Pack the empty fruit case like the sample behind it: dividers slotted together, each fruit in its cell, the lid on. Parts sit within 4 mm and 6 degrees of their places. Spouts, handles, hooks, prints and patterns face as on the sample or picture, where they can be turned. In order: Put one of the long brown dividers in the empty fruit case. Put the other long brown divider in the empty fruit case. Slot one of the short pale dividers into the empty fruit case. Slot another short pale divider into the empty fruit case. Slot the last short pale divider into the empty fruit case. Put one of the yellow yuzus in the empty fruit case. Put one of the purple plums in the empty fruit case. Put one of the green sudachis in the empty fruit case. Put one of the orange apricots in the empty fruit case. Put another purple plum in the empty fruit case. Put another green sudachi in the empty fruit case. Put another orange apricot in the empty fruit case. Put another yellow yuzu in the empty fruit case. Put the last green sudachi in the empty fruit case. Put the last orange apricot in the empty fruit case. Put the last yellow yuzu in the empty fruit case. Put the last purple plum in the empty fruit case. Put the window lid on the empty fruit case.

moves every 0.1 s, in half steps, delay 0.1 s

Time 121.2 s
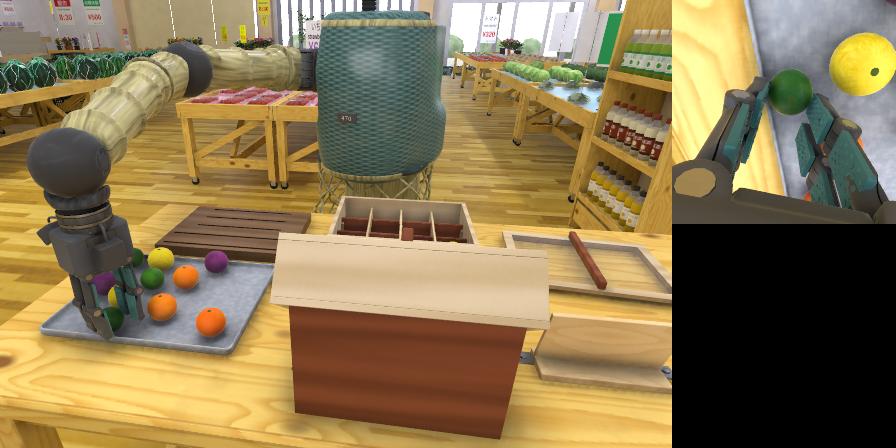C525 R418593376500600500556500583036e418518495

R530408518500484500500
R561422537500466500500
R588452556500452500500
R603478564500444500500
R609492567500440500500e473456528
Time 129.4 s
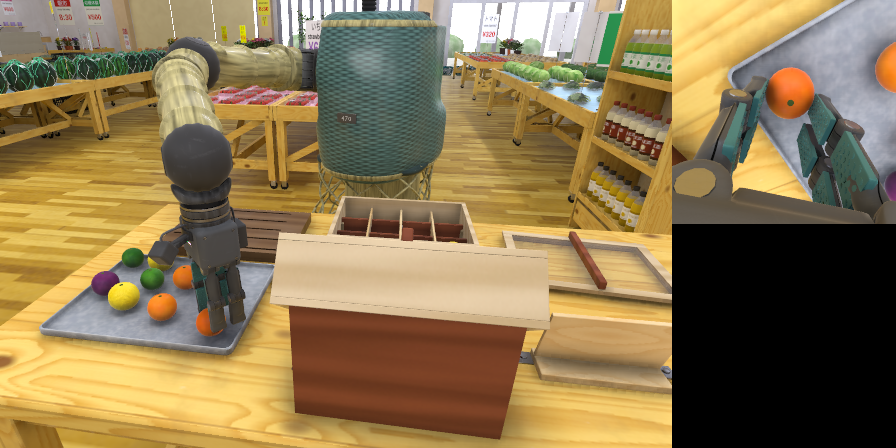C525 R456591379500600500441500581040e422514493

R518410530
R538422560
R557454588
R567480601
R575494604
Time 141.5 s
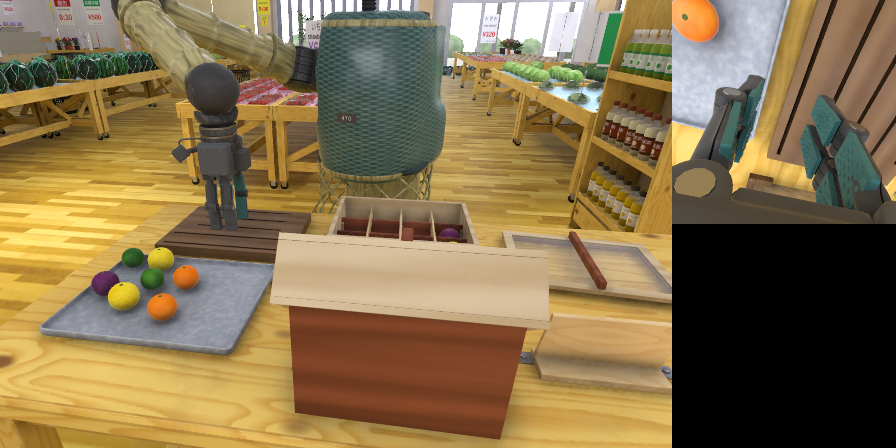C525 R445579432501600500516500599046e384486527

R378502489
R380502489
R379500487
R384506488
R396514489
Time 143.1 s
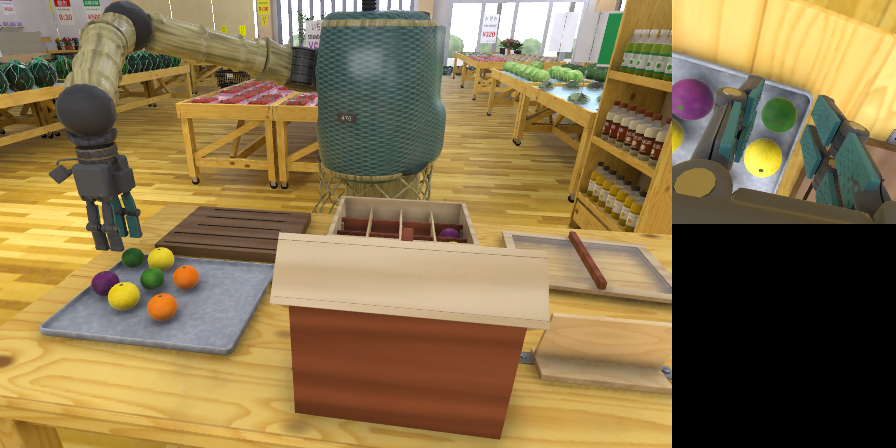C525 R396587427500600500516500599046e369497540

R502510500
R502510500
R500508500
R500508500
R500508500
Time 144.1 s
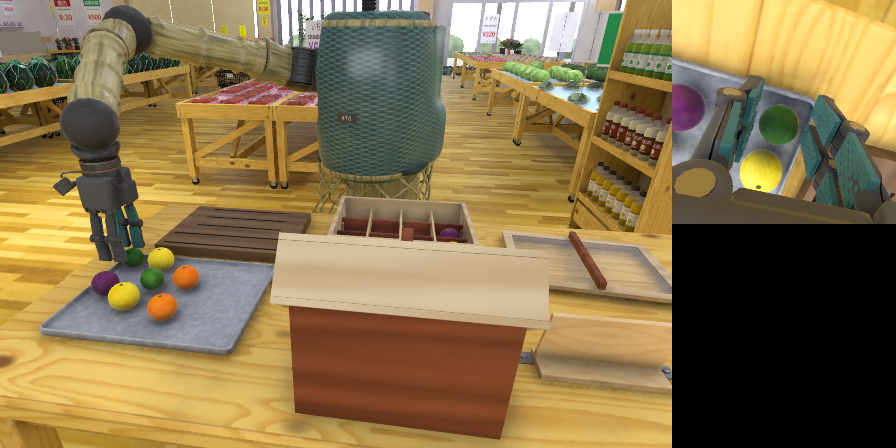C525 R396593427500600500516500599046e369500539

R502508500
hold
hold
R500498500500500500489
hold
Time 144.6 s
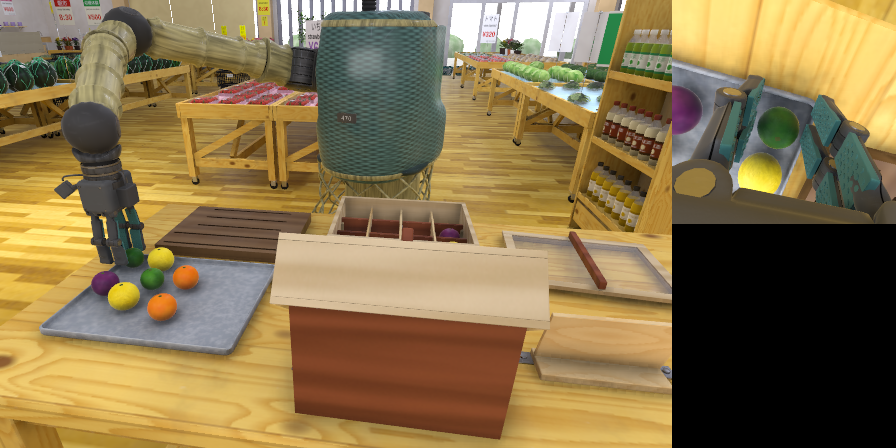C525 R397594427500600500516500599046e369500538

hold
hold
hold
hold
R502478500
R504452500
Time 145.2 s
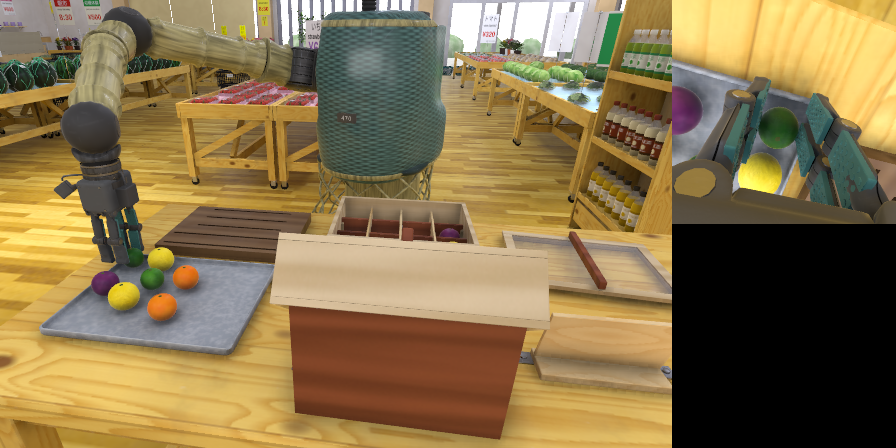C525 R396594427500600500516500599036e369500538

R518420502
R539406505
R576424511
R609456515
R625482515
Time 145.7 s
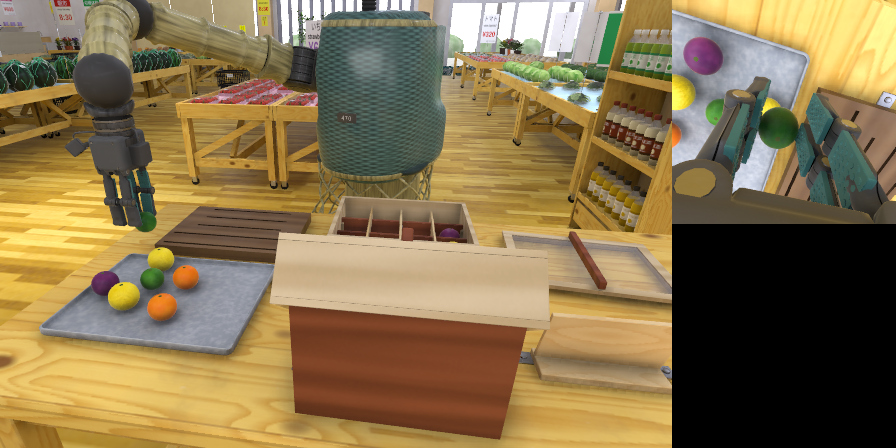C525 R409575429500600500516500599036e371490540

R631494516
R631498516
R631500518
R631502518
R629500516
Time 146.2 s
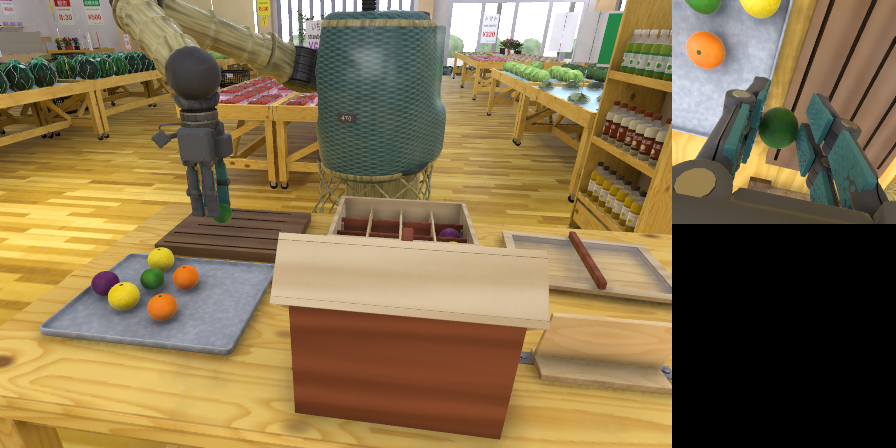C525 R444573434500600500516500599036e381483532

R629498516
R631498518
R631500516
R629500516
R629500516500500500500
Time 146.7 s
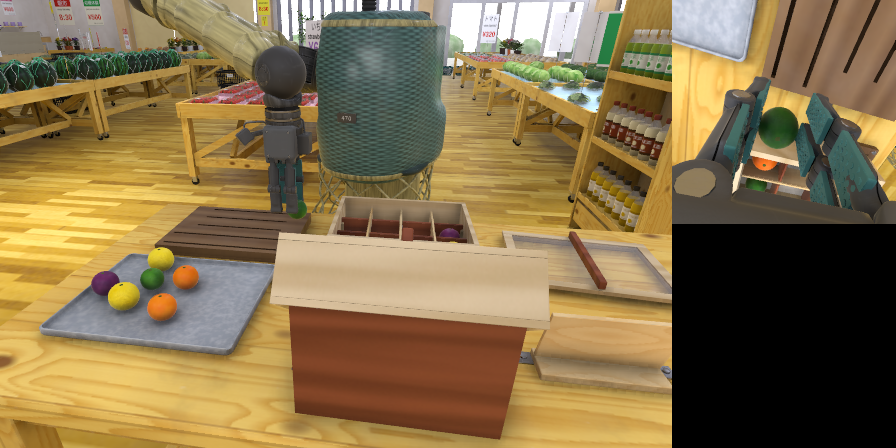C525 R480573438500600500516500599036e397478520

R629498518
R629500518
R629500516
R631500516e592488458
R625502517
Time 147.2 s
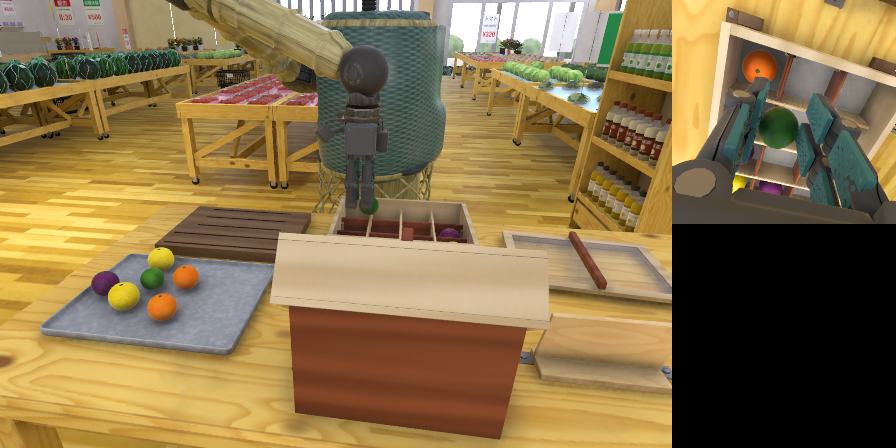C525 R519574444499600500516500599036e425474505

R611516514
R588534513
R549550506
R518556502
R500548500
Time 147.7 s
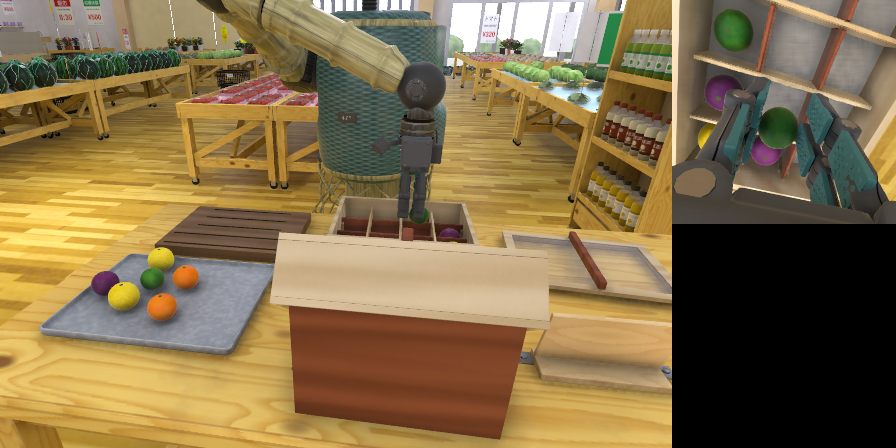C525 R538582446499600500516500599036e440477498

R498534500
R498518500
hold
hold
R500498500
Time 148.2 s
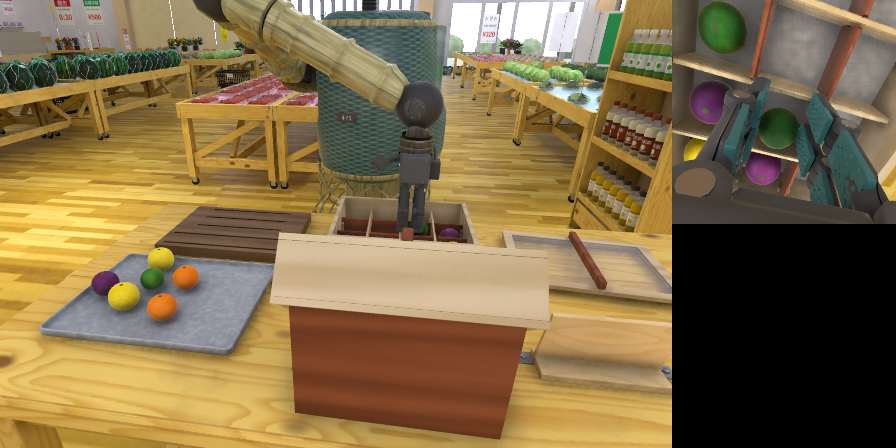C525 R538588447499600500516500599036e441481496

R502498500500500500505
hold
R500500500
hold
R498496500
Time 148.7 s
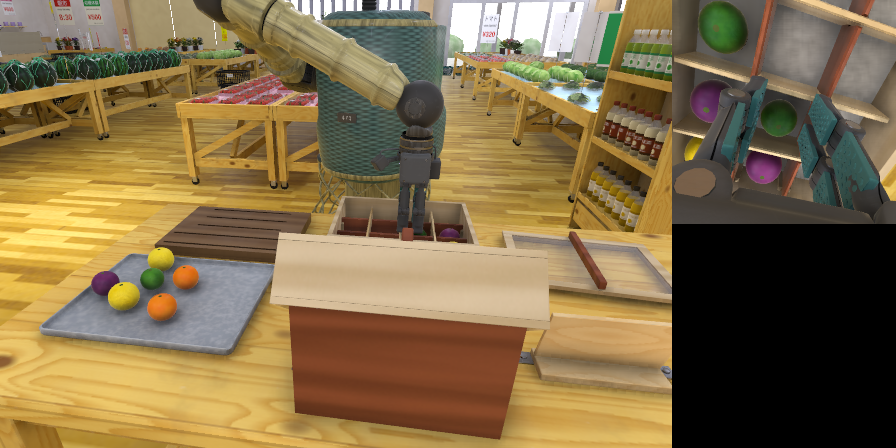C525 R538588446499600500516500599041e441481496

R498476500
R492456497
R459454479
R422464459500500500508
R396482444
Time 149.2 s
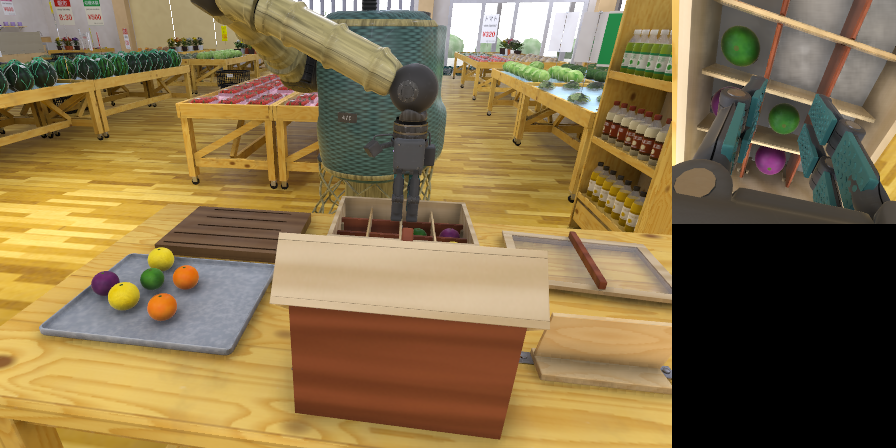C525 R532580443499600499516501599041e437478498

R388496441
R386502440e438518520
R384504440500500500500e440518522
R384502440e446520519
R383500438e452522516
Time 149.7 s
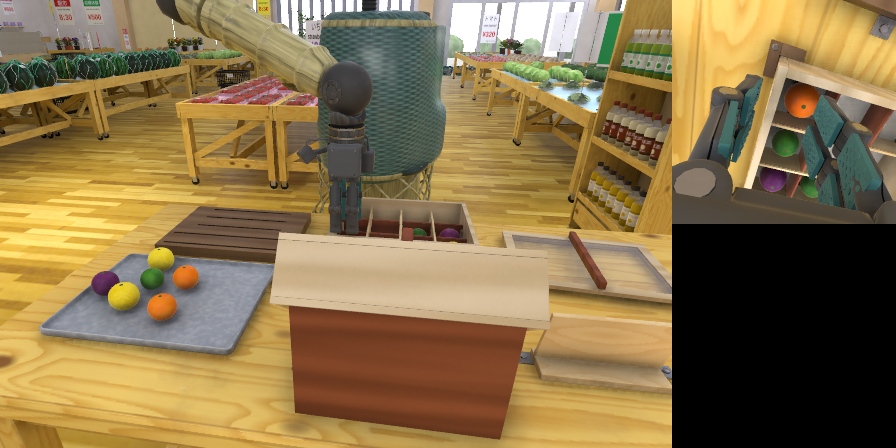C525 R498579425500600500516500599049e416483505

R386502440e459524513
R385502438
R385500438
R383502438
R386502440
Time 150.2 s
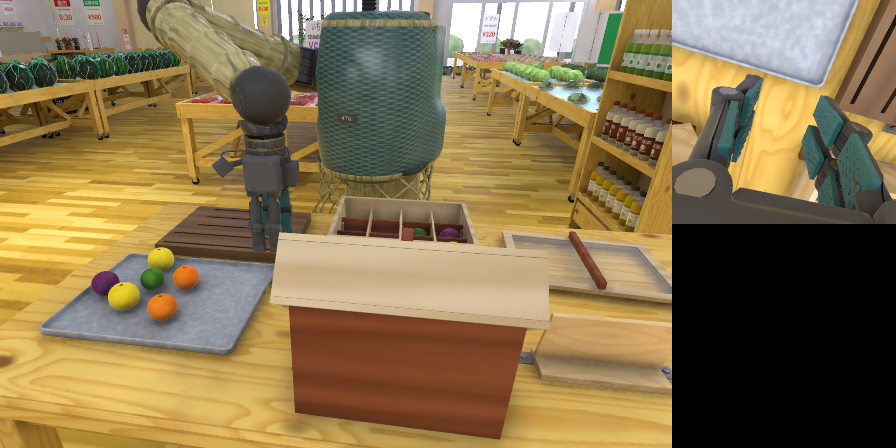C525 R469579410500600500516500599049e407489507

R386502440
R388502439
R387504437
R396512442
R409520451
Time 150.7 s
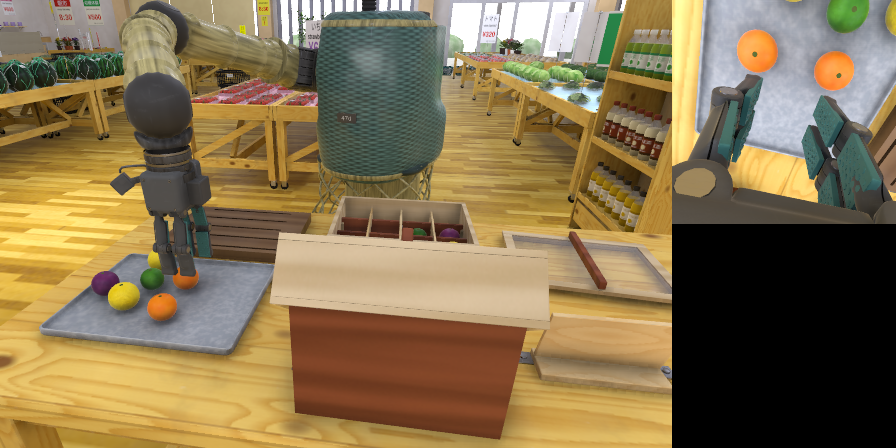C525 R438580393501600500516499599049e403499506

R440530467
R470532482
R491520493
R500506498
hold
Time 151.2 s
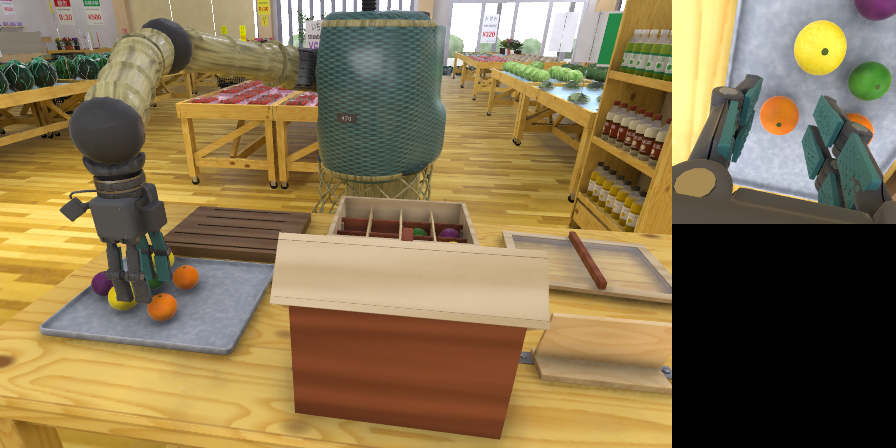C525 R426586387500600500516500599049e405508503

hold
hold
R502504500
R502508500
R502512500
R502510500
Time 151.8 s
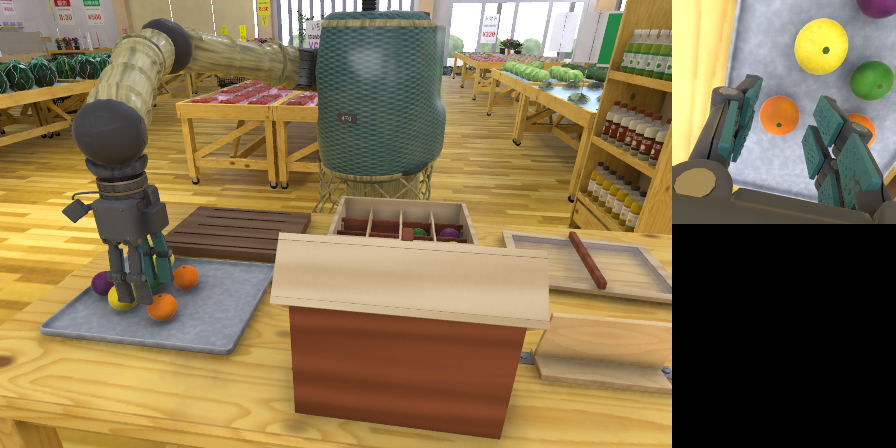C525 R426588387500600500516500599049e405508503

R502510502
R500510502
R500510500
R500510500
R500510500
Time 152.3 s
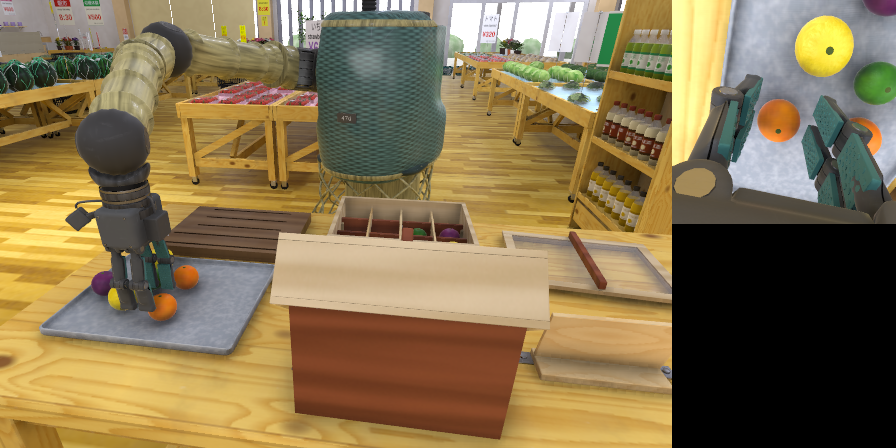C525 R426591387500600500516500599049e405510503

R500510500
R500510500
R502508500
R502504500
R500502500
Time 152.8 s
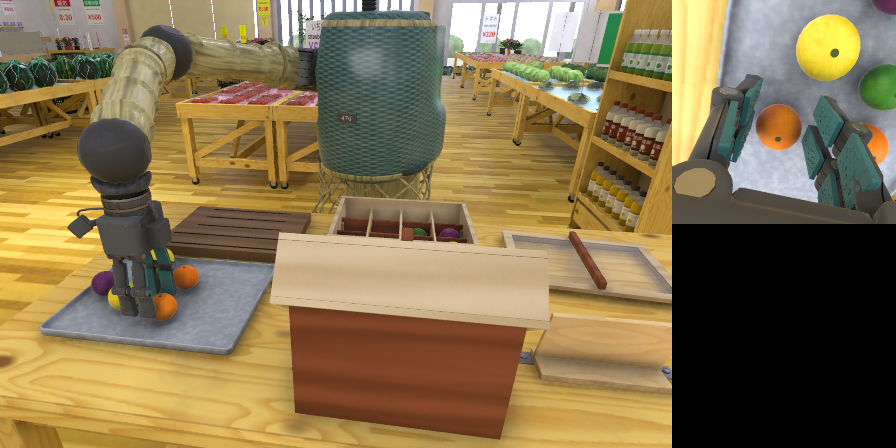C525 R426593387500600500516500599049e405511503

R500500500500500500489
hold
hold
hold
hold
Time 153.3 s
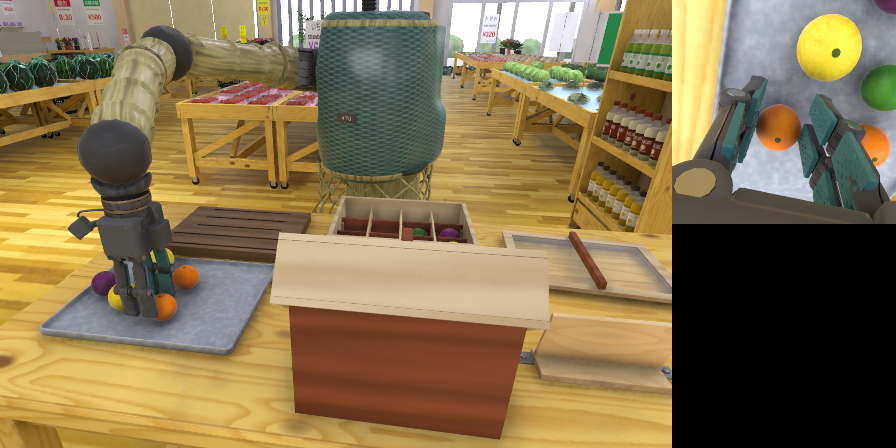C525 R426594387500600500516500599040e405511503

hold
R500478500
R502452502
R515422510
R535408524
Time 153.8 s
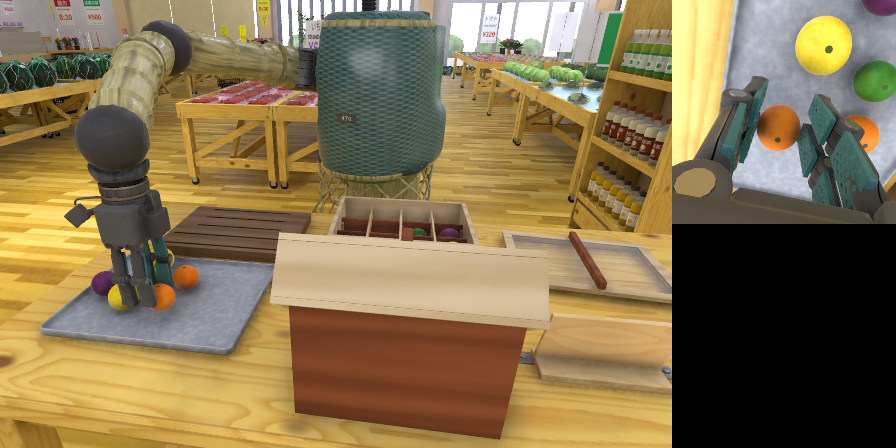C525 R428584388500600500516500599040e405506504

R566426542e489432526
R592458559e489438526
R607482567
R612494571
R610500571
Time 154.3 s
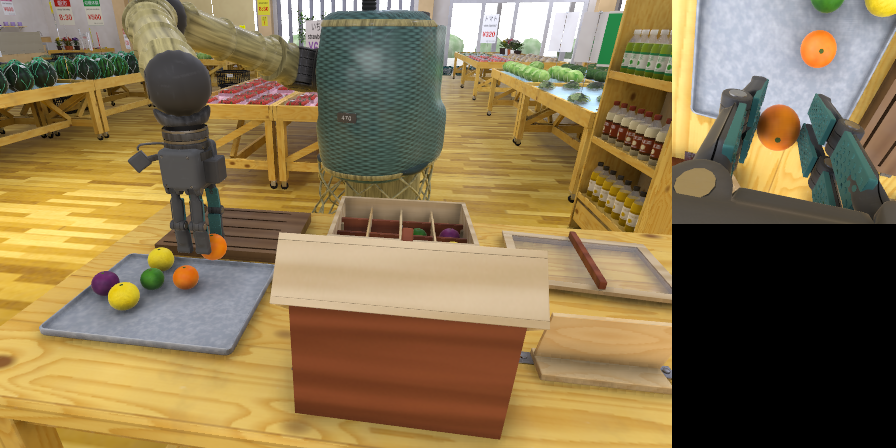C525 R449573401499600499516501599040e402492509

R612500573
R612500573
R612500573
R610500571
R612500571
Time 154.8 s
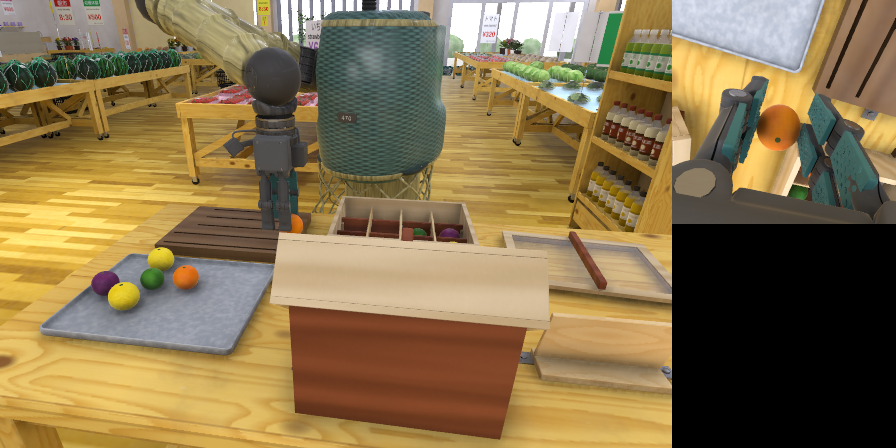C525 R478573421499600499516501599040e405483511

R612500571
R614500571
R614500571e553470485
R607502569
R596518563
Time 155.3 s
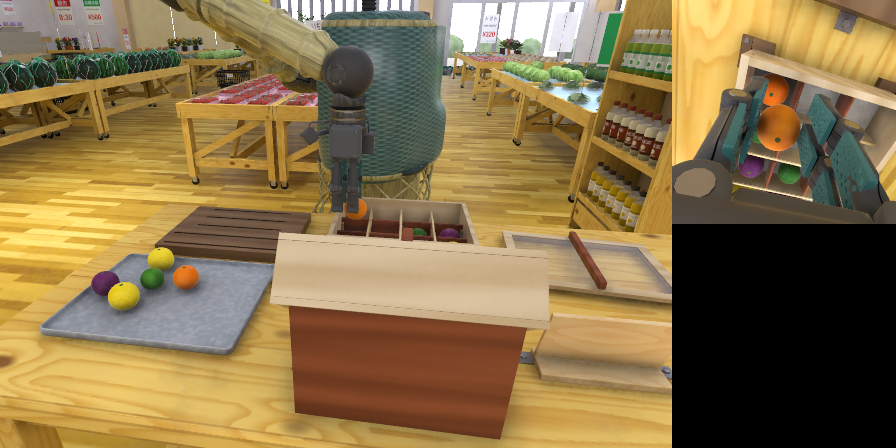C525 R508573440499600499516501599040e416475508

R577534549
R544550527
R515556508
R502548502
R500534500
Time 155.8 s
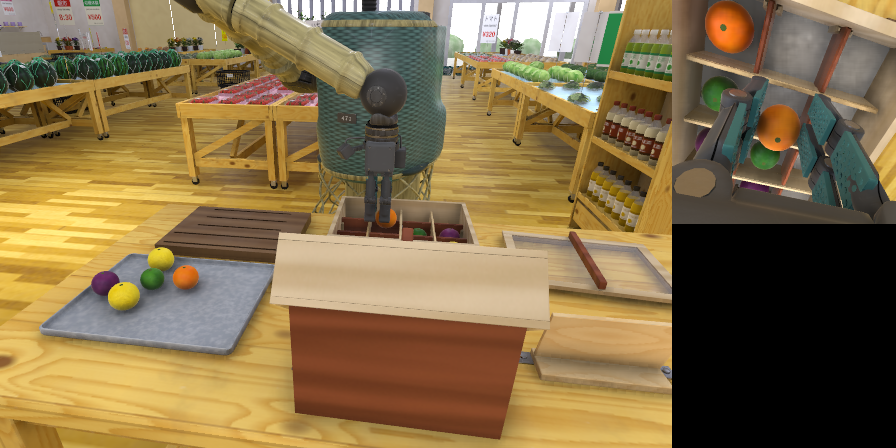C525 R522585449499600500516500599040e426476503

R500518500
hold
hold
hold
hold
R500500500500500500506
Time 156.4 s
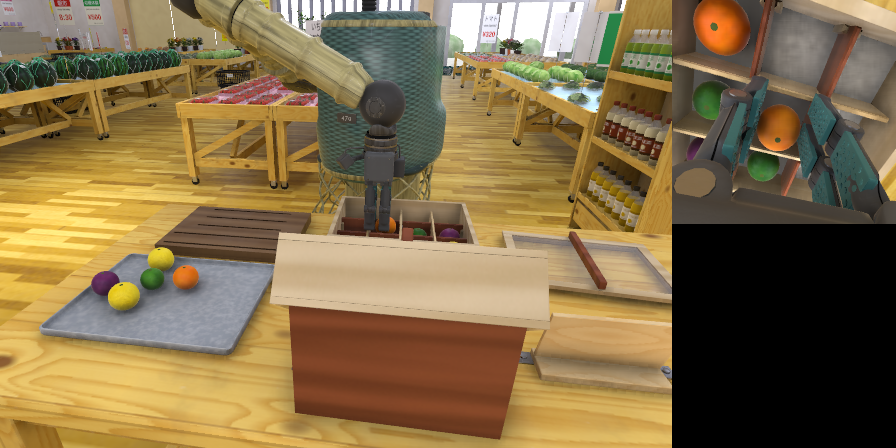C525 R522588449500600500516500599040e427479501

hold
hold
hold
R500496500
R498478500
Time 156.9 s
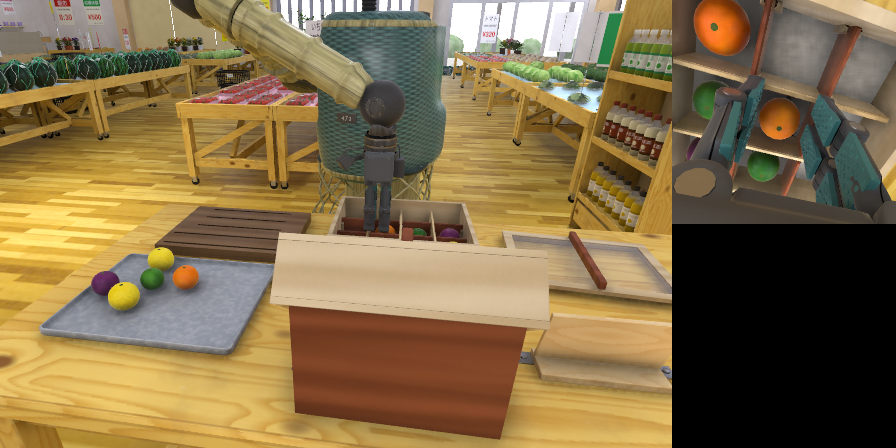C525 R522588449500600500516500599046e426479501

R492460499
R461454491500498500500
R425462481500496500506
R398480474500494500500
R386496472500494500500
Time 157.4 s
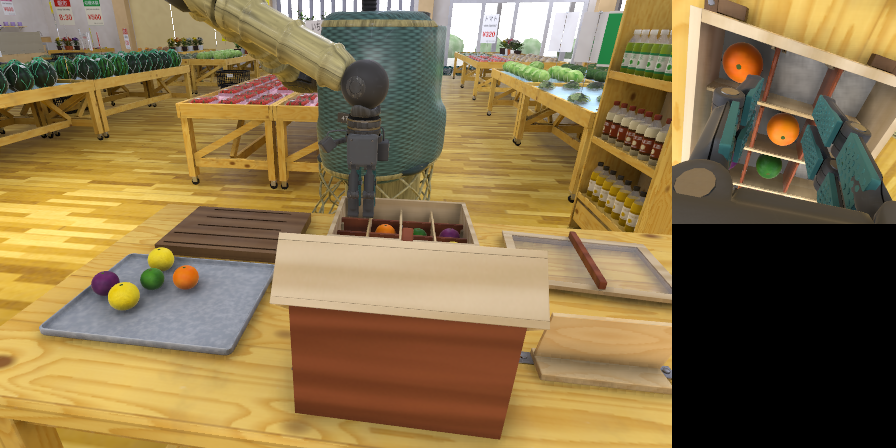C525 R510579446500600499514501599052e419476506

R384502472500494500500
R381502470500494500500
R379502469500496500500
R381502470500496502500
R381502470500494502500
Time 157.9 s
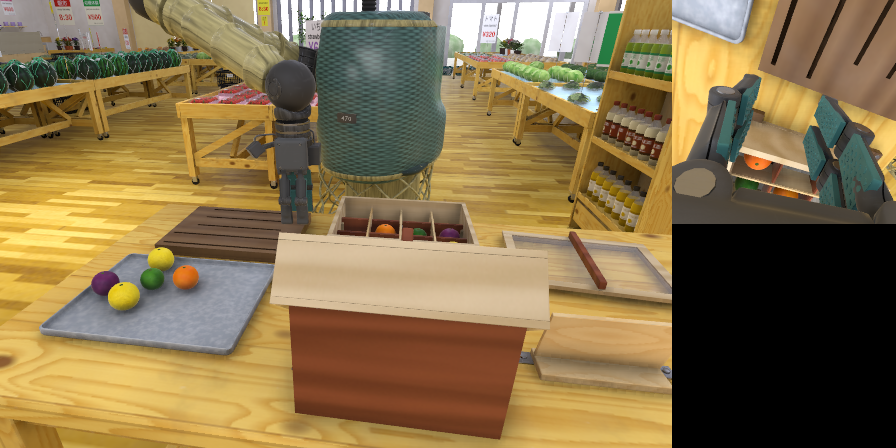C525 R477579438501600500508500600052e399481517

R383502470500494502500
R383502470500494500500
R381500470500494500500
R381500468498494502500
R385504470498494502500
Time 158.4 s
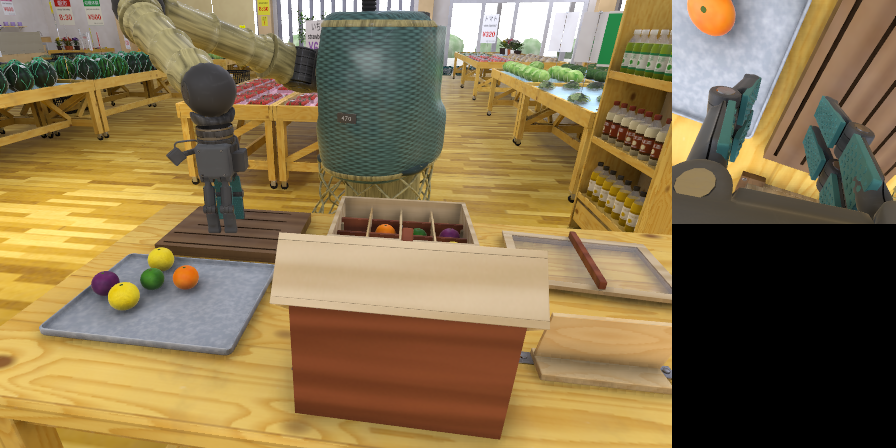C525 R445579429501600500503500600052e385487526

R394514473500494502500
R406522477
R439530483500498500500
R471530492
R492520497
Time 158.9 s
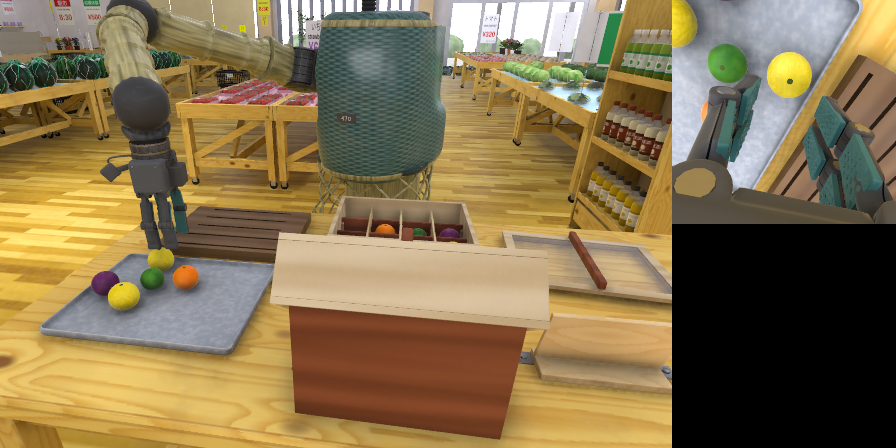C525 R421586423501600501498499600052e378495530

R500506500498500502500
hold
hold
hold
R502504500
R502508500
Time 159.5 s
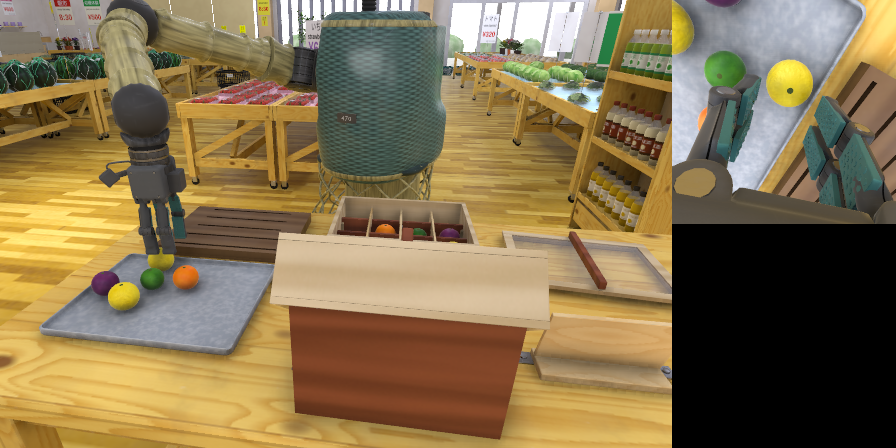C525 R420587423500600500499500600052e378495530

R500510500
R500510500
R500510500
R500510500
R500510500
